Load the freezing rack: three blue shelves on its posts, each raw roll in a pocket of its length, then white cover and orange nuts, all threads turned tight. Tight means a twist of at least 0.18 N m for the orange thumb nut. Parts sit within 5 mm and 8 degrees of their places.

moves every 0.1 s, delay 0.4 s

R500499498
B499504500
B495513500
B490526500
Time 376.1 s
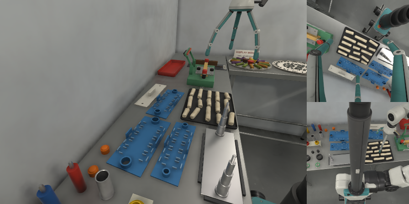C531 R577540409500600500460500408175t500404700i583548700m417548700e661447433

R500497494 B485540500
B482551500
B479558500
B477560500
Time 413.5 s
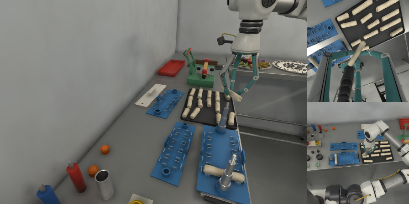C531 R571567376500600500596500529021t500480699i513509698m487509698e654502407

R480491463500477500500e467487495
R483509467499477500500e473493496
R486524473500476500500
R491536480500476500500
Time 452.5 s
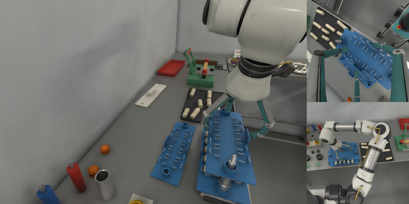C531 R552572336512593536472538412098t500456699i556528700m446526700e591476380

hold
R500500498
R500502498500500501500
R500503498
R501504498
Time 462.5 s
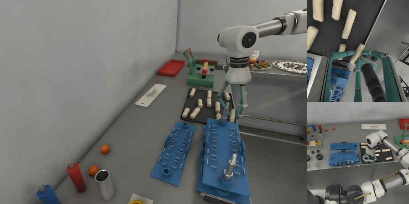C531 R581593378514599493588485456022t500481699i515509699m486509699e655510407

R489453479500524499500
R486458473500524499500
R483465466500524500500
R480473462500524500500
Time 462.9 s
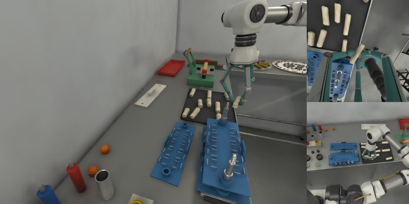C531 R579575375512599491580485442021t500481699i514509699m487509699e656507407

R477482458500524500500
R475490456500524500500
R475497454500524500500e469484496
R476503454500524500500e470486496
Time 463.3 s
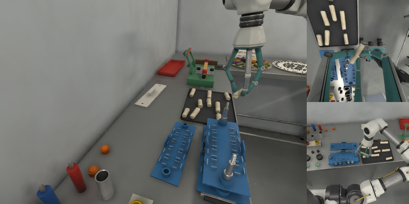C531 R575562366509599488560485422021t500481699i514509698m487509699e651500407

R476507455500524500500e470486495
R476511455499524501500e469490494
R476514456499525501500e467491492
R477515456499525501500e466490490
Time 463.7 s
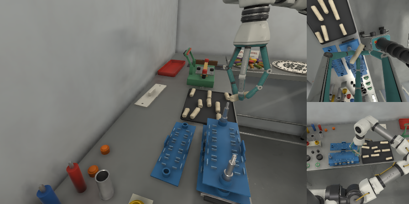C531 R566559352506599486537485408021t500481699i514509698m487509699e641494405

R478517457500525500500
R477519457500524500500
R477521457500524500500
R477522456499523501500
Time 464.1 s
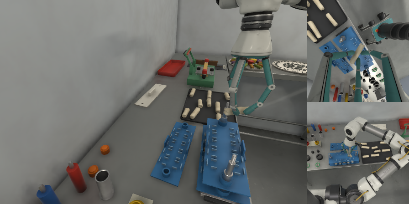C531 R558563337502599485510485402021t500481699i514509698m487509699e629489402

R478524458499518501500
R481525463499512501500
R487524474
R493519486500503501500e486504495
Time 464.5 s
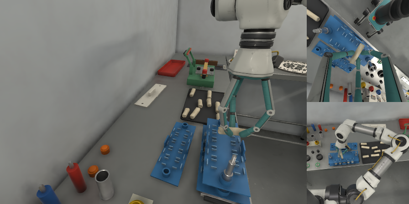C531 R550570323498599486482485403021t500481699i514509698m487509699e614485397

R498512495e495503498
hold
R501501499
hold
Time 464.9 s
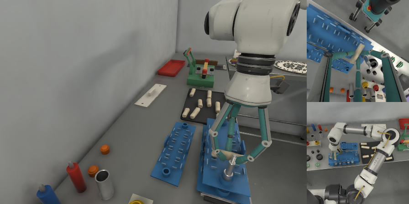C531 R544578312496599485469485406021t500481699i514509698m487509699e601484391

hold
hold
R501502499
R501506500500499500500
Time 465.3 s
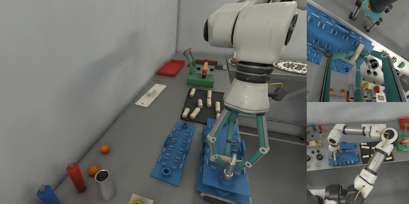C531 R544581311495599486468485406021t500481699i514509698m487509699e599485390

R501509500
R501510499i498498499
R501508499t500502499i500499499m500498499
R501505498t500497500i505502500m495502500
R500502498t500494500i508504501m491504500
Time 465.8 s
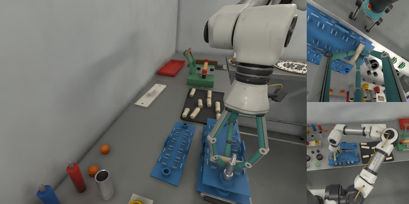C531 R544582311495599485469485406021t500481699i514509698m487509699e599485390

R500499498t500494501m491504501
R500493498i504502501m495502501
R500486499
R501472501
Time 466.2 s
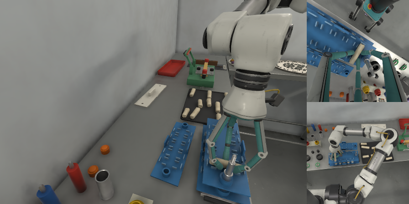C531 R544585312495599485469484406026t500479699i516510698m485510699e599487390

R503461506501498500500
R508454518501492500500
R512456530502486500500
R516464540502480501500e543502519
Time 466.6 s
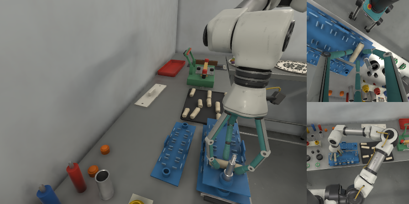C531 R544582311495599485469484406038t500474700i522513699m478513700e599486390

R517472544502477501500e544505519
R518479546502476501500
R518483547503476500500
R518487548503476500500
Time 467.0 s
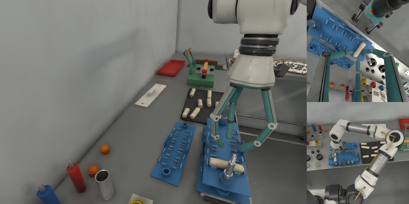C531 R546568318496599486478486403038t500474700i522513699m478513700e606483393

R518488548503476501500
R519489548503476501500
R519491548503476501500
R519492549504476501500e536512507
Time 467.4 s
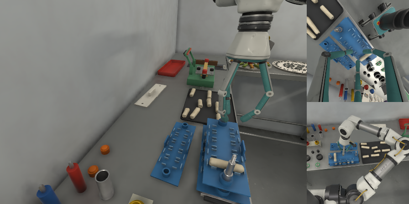C531 R552561334498599487506487401038t500474700i522513699m478513700e621485399

R518494549504476501500
R519496549503476501500
R519500549503476501500
R519504549503476501500
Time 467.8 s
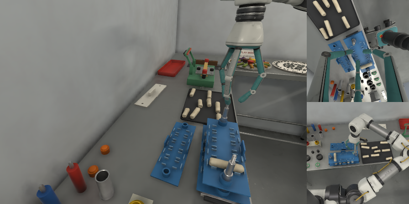C531 R558558351500599490533490406038t500474700i522513699m478513700e633490404

R519507548503476501500
R519512546503476501500
R518517545503476501500
R516524542504476501500
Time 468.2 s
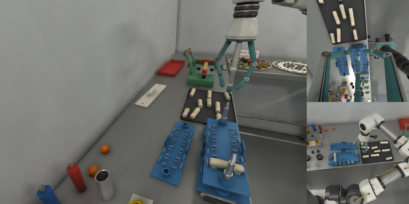C531 R564558369501600493557494418038t500474700i522513699m478513700e644495406

R515531538504476501500
R512540531504476501500
R510546525503477501500
R507550516502481501500e513514500
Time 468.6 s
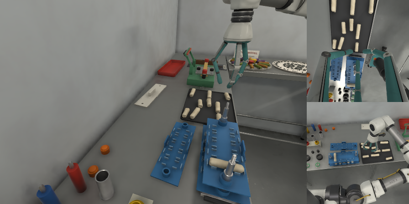C531 R569562385501600495578497437038t500474700i522513699m478513700e654502407

R505549510502487501500e509511500
R503540504e505506500
R502528501
R501514499
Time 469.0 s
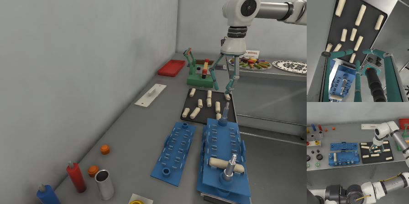C531 R573576396500600499592499460038t500474700i522513699m478513700e660508407

R501506498500500500500
hold
hold
R500498499
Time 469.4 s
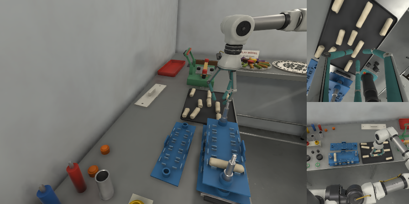C531 R574589399500600500595500468038t500474700i522513699m478513700e662510407

hold
R500502499
R500510499
R500518499
R500522499
R500519498t500506500i496498500m505497500
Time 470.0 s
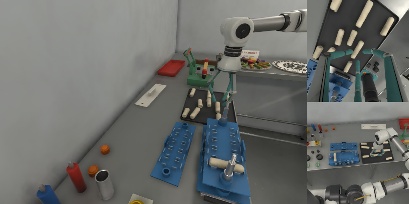C531 R574590399500600500595500468038t500474700i522513699m478513700e662511407

R500512498
R501506498t500506500i496498500m505497500
Rt500501500i496498500m504498500
R501500499t500504499i498498499m504498499
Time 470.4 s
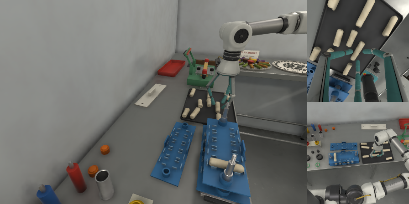C531 R574595399500600500595500468038t500474700i522513699m478513700e662511407

Rt500506498i495496498m506496498
R500496499t500507498i497497499m504496498
R500490499t500507498i496496499m504495498
R499479496500499500500
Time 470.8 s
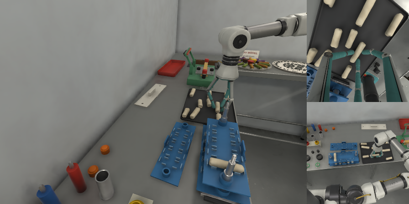C531 R574599398500600500595500468028t500479700i517511699m483510700e661512407

R497467490500497500500
R495460482500492500500t500505499
R493460476500486500500
R492464472500480500500
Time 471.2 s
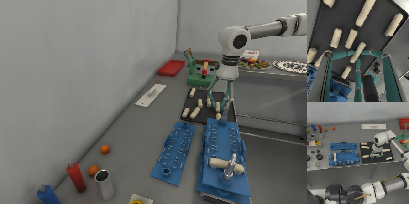C531 R574598399500600500595500468024t500481699i516510699m485510699e661512407

R492469471500476500500
R491472471500475500500
R491473472500475500500
R491473471500475500500
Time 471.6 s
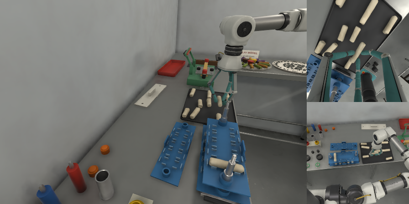C531 R572587394500600500597500475022t500482699i515509699m486509699e661510407

R491474471500475500500e485484499
R491474471500475500500i498496499m502495499
R491475471500475500500
R491475470500475499500
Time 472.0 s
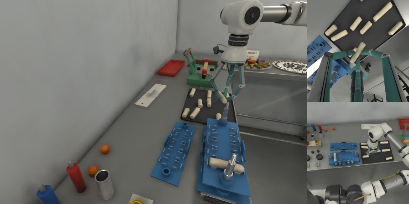C531 R569576384500600500600500506022t500482699i515509699m486509699e654506407

R491476470500475500500
R491477468500475500500
R491479467500475500500
R490483466500475500500e478485496
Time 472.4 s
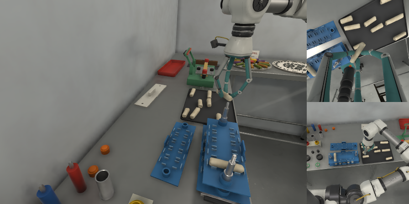C531 R567569376500600500595500531022t500482699i515509699m485508699e650501407

R489489465499475500500
R489498465499475500500
R490508467499475500500
R491519473500475500500
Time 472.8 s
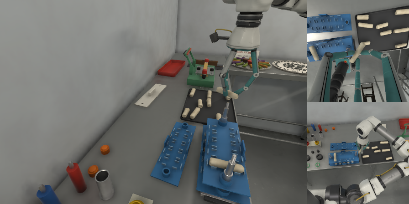C531 R564562366500600500582500557022t500482699i515509699m485508699e642496406

R494527479500475500500
R496535485500477500500
R498542490500481500500e493515503
R499541494500486501500e497514503
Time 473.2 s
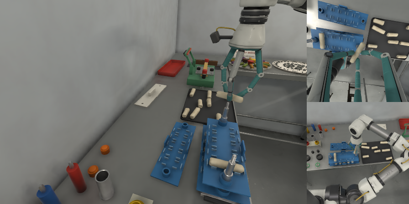C531 R560560355500600500562500579022t500482699i515509699m485508699e633492404

R500534497
R500521498
hold
hold
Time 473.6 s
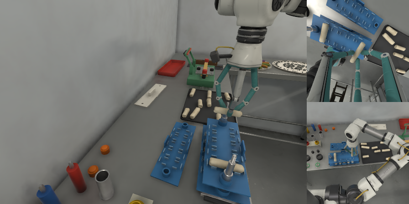C531 R558571349500600500539500592022t500482699i515509699m485508699e627495404

Rt500506498i499496499m502497499
hold
hold
R501503498500499500500
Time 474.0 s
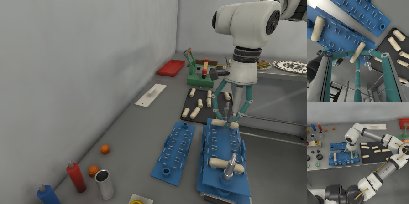C531 R558581348500600500532500595022t500482699i515509699m485508699e626498404

R501506498
R501509498
R500509498t500505499i496498499m504497499
R500508498t500502499i499500499m502499499
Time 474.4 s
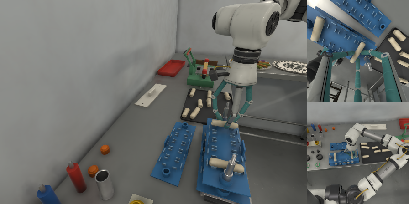C531 R558581348500600500532500595022t500482699i515508699m485508699e626498404

R500505499t500497500i504502500m496502500
Rt500493501i507503501m493504501
Rt500493500i507503501m492504501
R501495499t500496500m491504502
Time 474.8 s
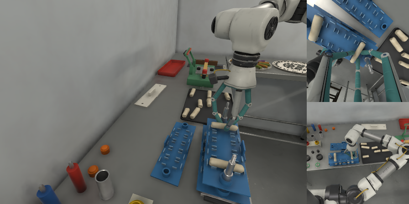C531 R558584348500600500531500595022t500482699i515509699m486509699e626499404

R501488499m491505502
R501473500m493504502
R501459502m500501500
R503447511m503499500e517485499
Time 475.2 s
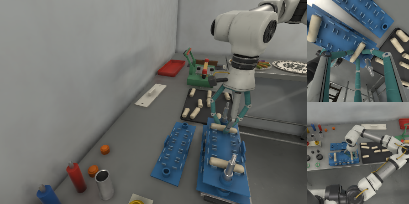C531 R558585348500600500531500595032t500476700i520512699m484510698e625500404

R505444520500501500500e523487500
R508452532500507499500e529493502
R510465538500514499500e531500503
R510479542500520499500e532505504
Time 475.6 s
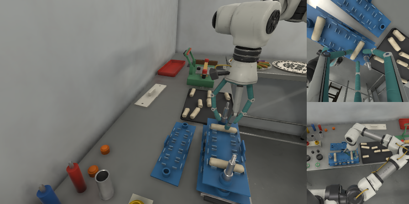C531 R558578349500600500531500595041t500474699i522513699m475515700e627498404

R510489541501523500500
R509496539501524500500
R509500538501524500500
R509504538501524500500
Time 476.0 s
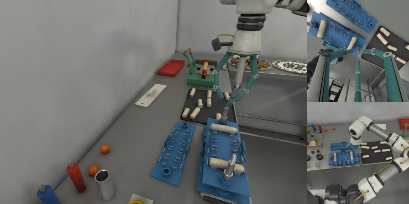C531 R560562358500600500537500593038t500474699i522513699m478513700e635494405

R509506538501524500500
R509508537501524500500
R509510537500524500500
R509511537500524500500
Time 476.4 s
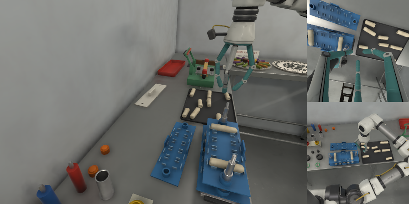C531 R563560372500600500561500579038t500474699i522513699m478513700e644497406

R509512536500524500500
R508512536501524500500
R508512536501523500500e513507499
R508513536501523500500e512507499
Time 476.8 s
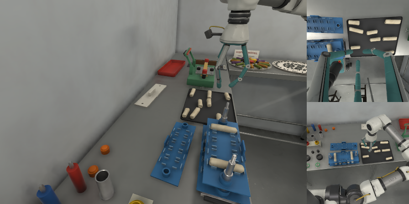C531 R565563385500600500580500560038t500474699i522513699m478513700e651501407

R509513536501524500500e511506499
R509514535501524500500
R508514535500524500500
R508516534500524500500
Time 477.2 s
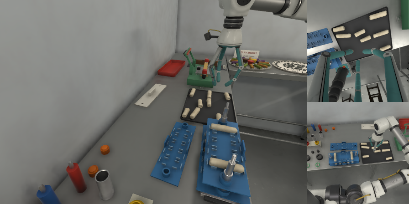C531 R568567398500600500594500535038t500474699i522513699m478513700e656505407

R508517534501524500500
R508519534501524500500
R508521533501523500500
R508526532501519500500
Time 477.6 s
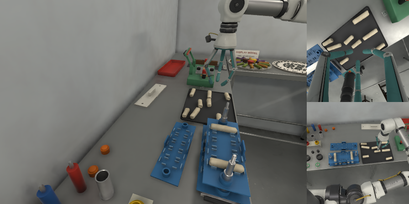C531 R570572410500600500600500508038t500474699i522513699m478513700e659507407

R507531528501515500500
R505529519
R503522509
R501512502
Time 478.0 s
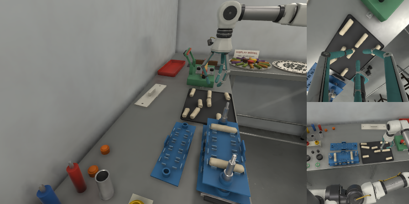C531 R572579422500600500598500481038t500474699i522513699m478513700e660509407

hold
hold
hold
hold
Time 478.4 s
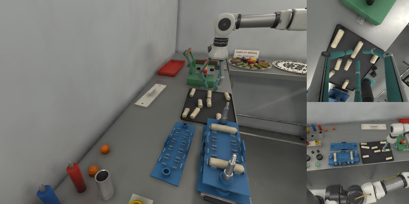C531 R574589430501600500595499468038t500474699i522513699m478513700e660511407

R501507498
R501515498
R501522498
R500521498t500502500i498499500m503498500
R500515498t500505500i496498500m505497500
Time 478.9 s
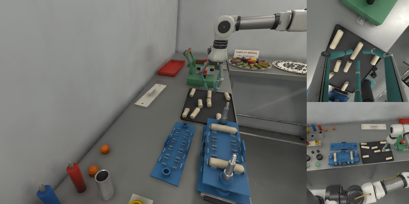C531 R574590430500600500595500468038t500474699i522513699m478513700e660511407

R500509499m505497500e497499501
Rt500504500i496498500m505497500
Rt500499500i496498500
Rt500502499i498498499m503497498
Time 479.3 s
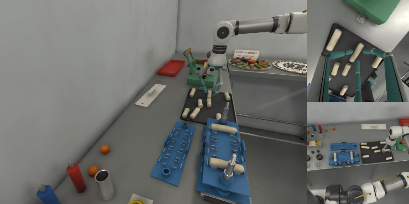C531 R574596430501600500595499468037t500475699i522512699m479513700e660512407

R501498499t500505498i496497498m505496497
R501493498m505497498
R500486497t500505499i496497499
R499476492m503497499
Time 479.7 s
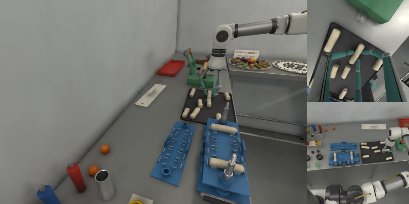C531 R574599430500600500595500468027t500479699i517510699m484510700e659512407

R497468485500499500500m503496499
R494464472500493500500
R491464461500487500500
R489467453500481500500
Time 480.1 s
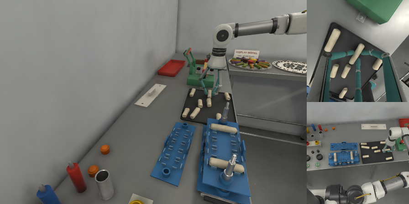C531 R574598430500600500595500468023t500480699i515509698m487509698e660512407

R489471452499478500500
R489473452499477500500
R490475453499476500500
R489475453500476500500
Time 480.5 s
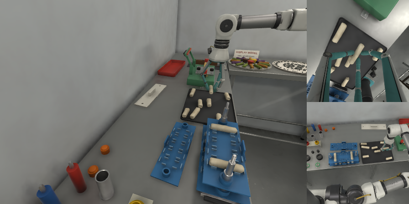C531 R572587423500600501596500474021t500480699i514509698m488508698e660510407

R489475453500475500500
R489475452500476500500
R489476452500476499500e482482499
R489476452500476499500
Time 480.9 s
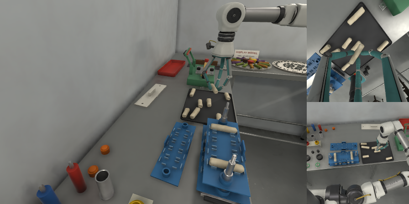C531 R569578407500600500600500499021t500480699i514509698m488508698e658508407

R489477452499476500500
R489478452499476500500
R489480452499475500500
R489482450500475500500e475484497
